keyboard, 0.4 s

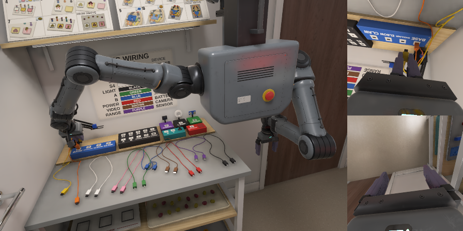R 468 740 1009, 0 100 0, -98 0 -19, 94. L -539 495 919, -9 79 61, -99 0 -15, 15. Base. Camera 1431, -4 41 91, 99 10 0

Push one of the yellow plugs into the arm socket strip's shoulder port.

L> d7 f26 w33 i11 q3 j2 x15
